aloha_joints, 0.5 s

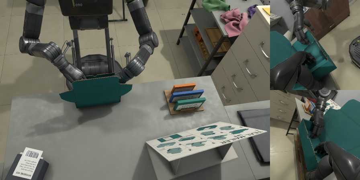R joints 30 22 -27 116 44 -84 -7, 445 -76 841, 5 7 -100, 64 76 8, 76, tips 15 1 124, 21 92 126, 4 92 125, -13 95 122, -27 92 108. L joints 44 22 -31 88 68 -90 -52, 489 97 817, 3 0 -100, -3 100 0, 73, tips 15 -3 124, 21 -89 125, 4 -93 125, -13 -91 122, -27 -92 108. Torso joints 256. Base. Camera 1074 31 1800, -49 16 -86, 16 98 9
[0.775, 0.376, -0.535, 1.535, 1.194, -1.568, -0.916, 0.76, 0.015, -0.003, 0.124, 0.021, -0.089, 0.125, 0.004, -0.093, 0.125, -0.013, -0.091, 0.122, -0.027, -0.092, 0.108, 0.525, 0.392, -0.467, 2.022, 0.771, -1.463, -0.119, 0.79, 0.015, 0.001, 0.124, 0.021, 0.092, 0.126, 0.004, 0.092, 0.125, -0.013, 0.095, 0.122, -0.027, 0.092, 0.108, 0.256, 0.000, 0.000, 0.000]

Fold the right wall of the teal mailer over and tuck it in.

[0.775, 0.373, -0.559, 1.520, 1.165, -1.573, -0.913, 0.75, 0.015, -0.003, 0.124, 0.022, -0.092, 0.125, 0.004, -0.087, 0.126, -0.013, -0.091, 0.122, -0.028, -0.093, 0.108, 0.637, 0.461, -0.457, 1.816, 1.139, -1.474, -0.573, 0.80, 0.015, 0.002, 0.125, 0.021, 0.092, 0.126, 0.004, 0.093, 0.125, -0.013, 0.089, 0.122, -0.028, 0.094, 0.107, 0.255, 0.000, 0.000, 0.000]
